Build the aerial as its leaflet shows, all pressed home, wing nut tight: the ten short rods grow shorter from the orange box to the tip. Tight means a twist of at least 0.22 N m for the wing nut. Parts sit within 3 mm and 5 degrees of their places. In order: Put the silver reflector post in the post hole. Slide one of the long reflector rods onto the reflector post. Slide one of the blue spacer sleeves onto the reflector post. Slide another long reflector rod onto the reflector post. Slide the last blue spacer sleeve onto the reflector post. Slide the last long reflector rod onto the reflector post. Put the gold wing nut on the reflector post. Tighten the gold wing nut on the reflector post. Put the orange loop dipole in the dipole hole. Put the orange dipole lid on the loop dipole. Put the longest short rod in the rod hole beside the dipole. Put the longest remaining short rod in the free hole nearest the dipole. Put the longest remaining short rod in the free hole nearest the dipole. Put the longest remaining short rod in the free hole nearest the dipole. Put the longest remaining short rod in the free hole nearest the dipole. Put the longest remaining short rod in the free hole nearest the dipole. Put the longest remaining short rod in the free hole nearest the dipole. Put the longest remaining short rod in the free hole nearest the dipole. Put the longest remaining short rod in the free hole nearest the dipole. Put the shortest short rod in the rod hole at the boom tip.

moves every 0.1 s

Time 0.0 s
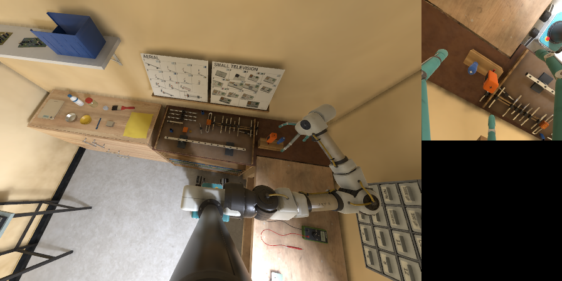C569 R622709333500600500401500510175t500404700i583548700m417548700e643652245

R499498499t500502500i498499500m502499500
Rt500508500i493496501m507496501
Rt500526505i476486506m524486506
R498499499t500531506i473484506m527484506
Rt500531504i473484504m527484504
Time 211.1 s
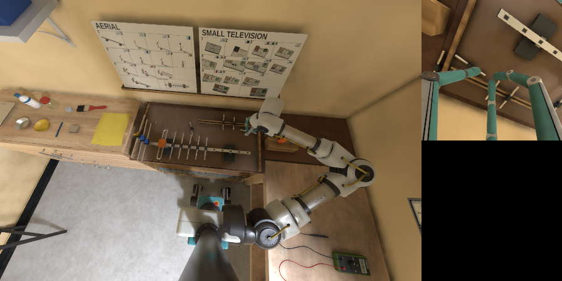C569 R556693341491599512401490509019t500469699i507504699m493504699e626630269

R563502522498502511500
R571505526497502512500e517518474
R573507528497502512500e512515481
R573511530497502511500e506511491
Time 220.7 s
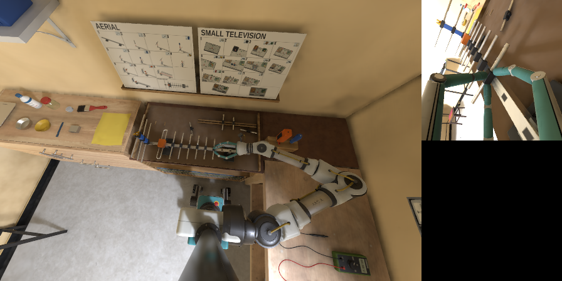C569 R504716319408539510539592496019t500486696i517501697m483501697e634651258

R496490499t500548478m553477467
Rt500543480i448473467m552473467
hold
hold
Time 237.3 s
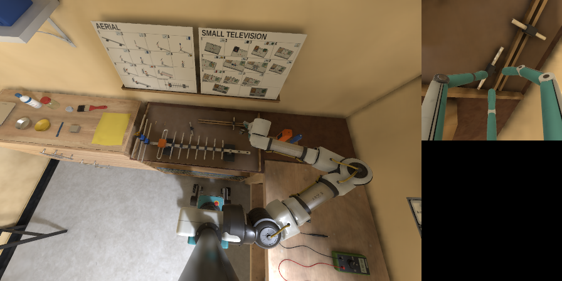C569 R564716352510592538524461589036t500485699i525514700m475514700e628635268

R500522503
R501529505
R501527505500499500500
R500517503
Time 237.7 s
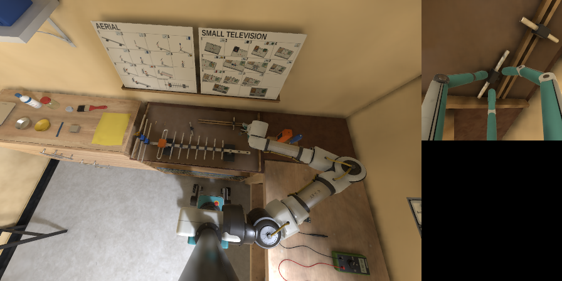C569 R565725354510592537523461589036t500485699i525514700m475514700e627639270

hold
hold
hold
Rt500504500i496498500m505497500
hold
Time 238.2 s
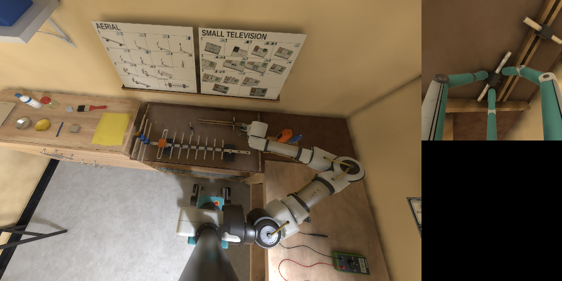C569 R565727354510592538523461589035t500485699i525514700m475514700e627640271

Rt500504500i496498500
Rt500504500i496498500m505497500
Rt500504500i496497500m505497500
R499497498t500504500i496497500m505497500
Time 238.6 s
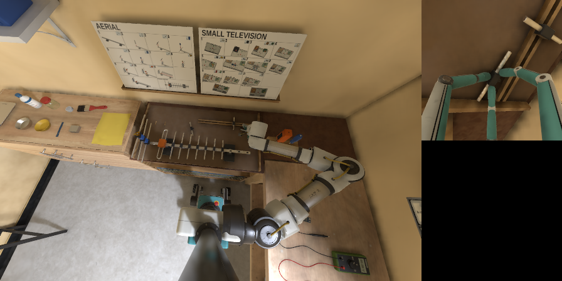C569 R565727354510592538523461589023t500491699i520511700m481511700e627640271

R499486496t500503499i495497498m506497498
R498474493500501502500t500510496i485492495m515491494
R499461487499504511500t500518492i475487490m525486489
R498457479497508521500t500519491i473486489m526485488e521493457
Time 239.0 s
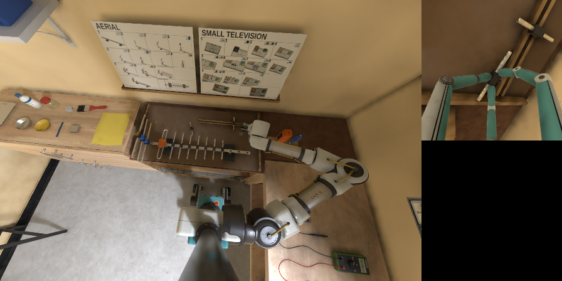C569 R565720352507592537525462589019t500493699i519510699m483509699e629639267

R497458471494514531500t500518492m526486489
R493464464492518536500t500516493
R487471461489521538500i474485489
R483478460486523539500
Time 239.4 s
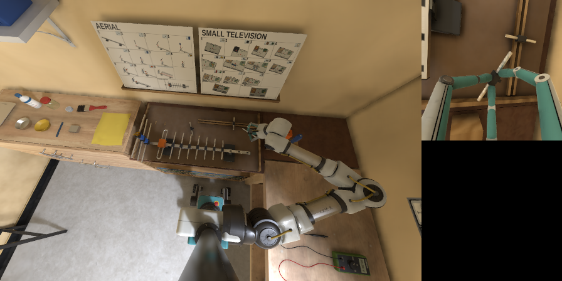C569 R562709343482593532548480585018t500495698i518511699m483509699e637639249

R479484461483524538500
R476490462480524537500
R473495464477524536500
R471500466475523536500
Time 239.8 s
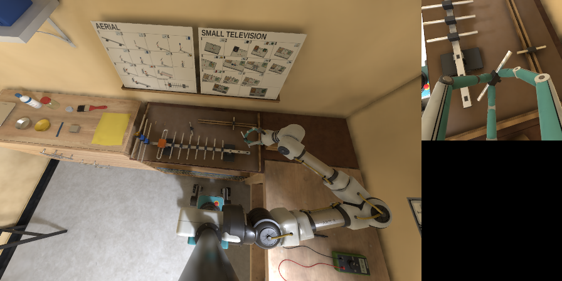C569 R551703328447581524571528564018t500494698i518510699m483509699e640645234

R470505469472522535500
R469508473469520535500
R468513479467518534500i473487489m527486489
R469516485466515533500
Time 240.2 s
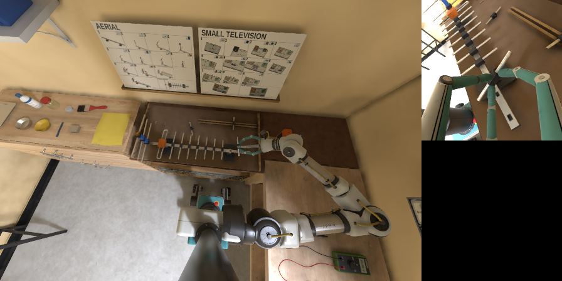C569 R541704319425564516565568534018t500494698i518510699m483509699e641649228

R474517492470511528500
R480514498476508521500e498502521
R488509500486504513500
R493503500
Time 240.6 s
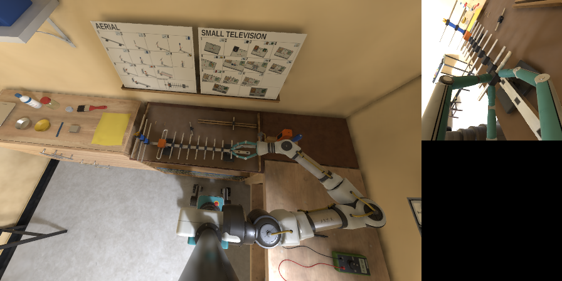C569 R531708316409540509540591498018t500495697i518511699m483509699e640650234

Rt500515495m527487489
hold
hold
hold
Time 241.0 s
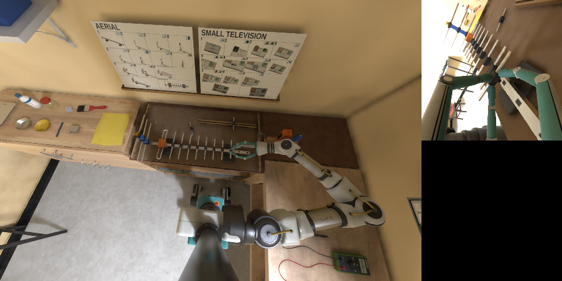C569 R531708316408539509539592497018t500494698i518511699m483510699e640650234

hold
R499505497501500500500
R499512496502500501500
R499516496
R499515498
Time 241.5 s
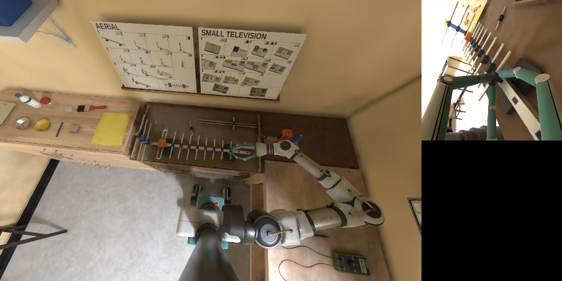C569 R531711315408538510538593498018t500494698i518511699m483510699e640651234

R499509499
hold
R498502499t500516493i473488489m528489488
hold
hold
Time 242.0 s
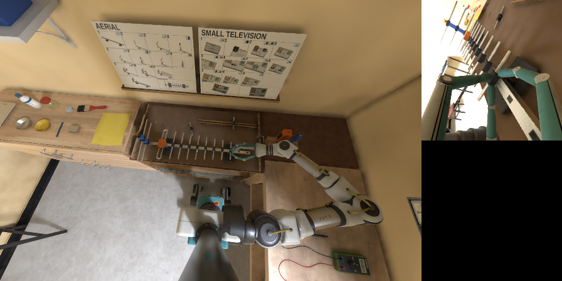C569 R531714316408537510537593498018t500493698i518509699m483509699e640652236

R498507499t500521491i467486486m533486486
R498513499t500535482i451476472m549477472
R498518499t500541477i445473466m555474465
R498522499t500544476i446472467m554472466
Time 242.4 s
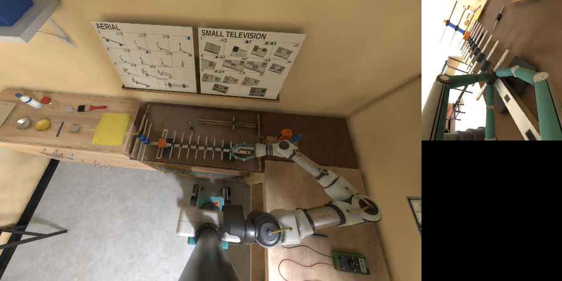C569 R531715317408537510537593499018t500489698i518505698m484504698e640652237

R498520499
R497516499t500548476
R496506499
R495498499
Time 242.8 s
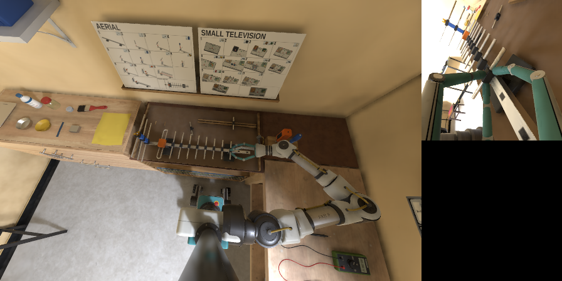C569 R531717317407536510536593499022t500482697i518498697m484497697e640653238

R495492499
R496488498
R496489498
Rt500544480i447473467m553473466
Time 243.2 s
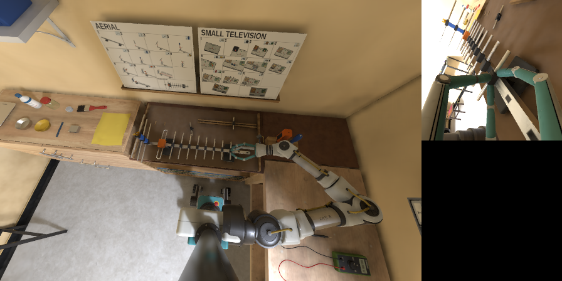C569 R531714315408538510538592498016t500494695i517508699m484508699e640652235

hold
hold
Rt500538481i447469465m553468464
Rt500510495i475485488m525485488
Rt500490500i516509500m484509500
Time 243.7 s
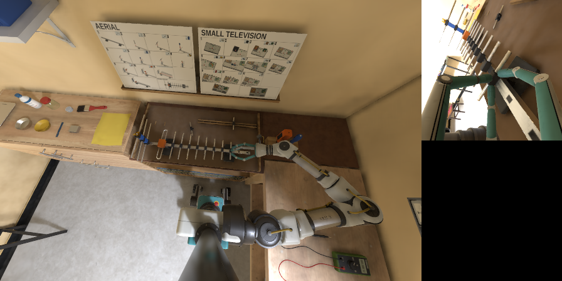C569 R531714315408538510538592498017t500495696i518509699m484508699e640652235

Rt500486500i515509499
Rt500484501i516510500m483509500
Rt500496501i505504500m493504500
Rt500504502i496498501m503499500
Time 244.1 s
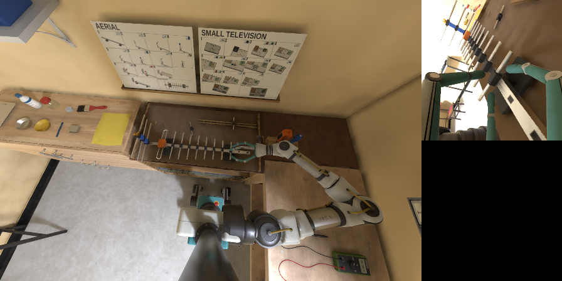C569 R531713315408538510538593498051t500479696i533519698m467517699e640652235

Rt500506503i493496501m507497501
Ri494497501m507497501
hold
Rt500500501i498499500
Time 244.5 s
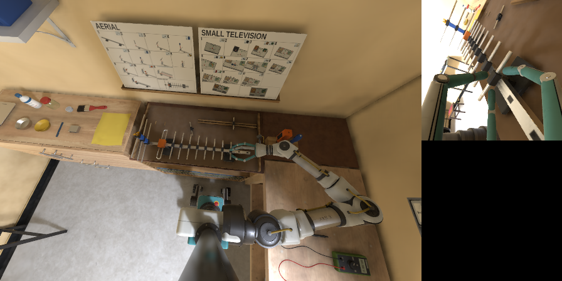C569 R531713315408538510538593498036t500485699i526515699m475514700e640652235

hold
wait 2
R510497498
R522494497500500499500
R531486497500501493500
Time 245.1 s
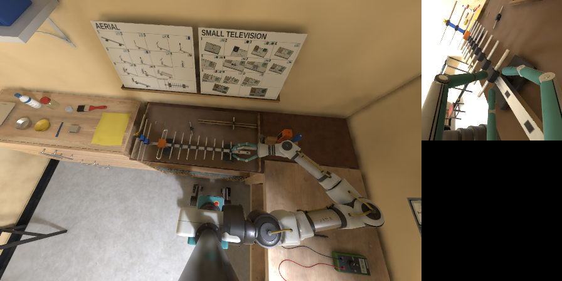C569 R535713315408538510538592498036t500485700i525514699m475514700e641652233

R529477498499502485500
R516466503499502474500
R501461509500502465500
R483460518503500460500e494469543
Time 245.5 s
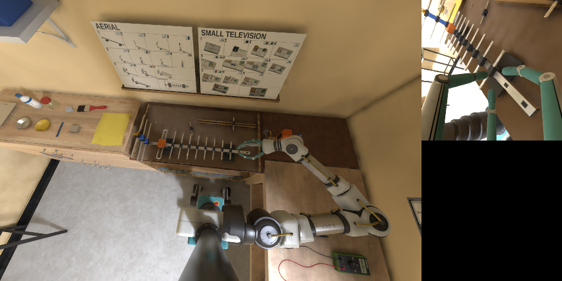C569 R541704317424564511564577497036t500485700i525514699m475514700e641650228

R467465526505497459500e483453573
R453472531505494462500e470441594
R444481533504491466500e454438602
R438488534503489471500e438442601
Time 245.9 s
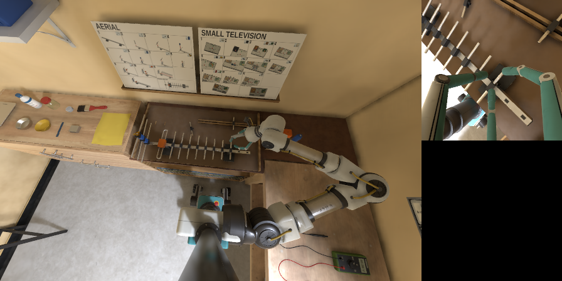C569 R529697327457590510590542506036t500485700i525514699m475514700e632632256

R434494534502488474500e426448594
R431499533501488476500e415456586
R430503532501488478500
R429507532500489479500
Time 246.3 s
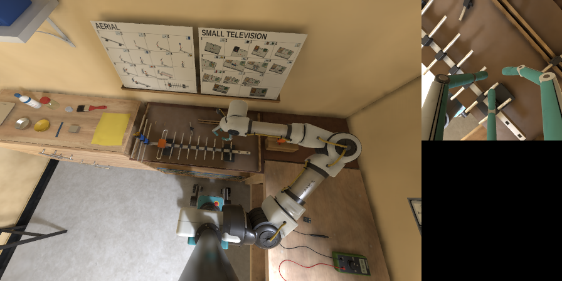C569 R509697338483598506597515520036t500485700i525514699m475514700e605615287

R429510531500490480500
R428513530500492481500e393493548
R428515529500493481500e389500538
R428518528501496481500
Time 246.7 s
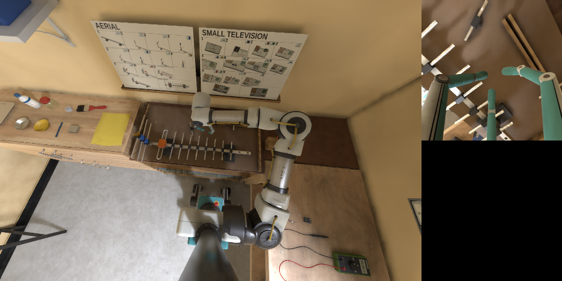C569 R487702348506600504595493529036t500485700i525514699m475514700e569611305

R428521527502498480500
R430526525503501480500
R434527522505503480500
R448527516506505483500
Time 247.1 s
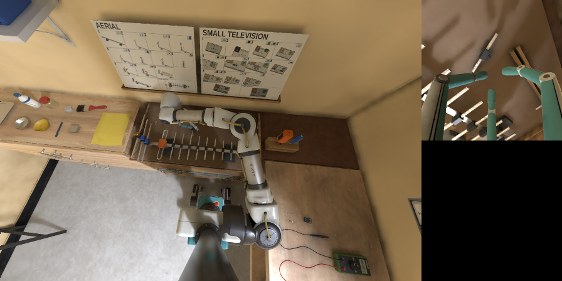C569 R467711357529596506592471527036t500485700i525514699m475514700e529619309

R463524510507505487500
R481516505
R493507502503502497500
hold
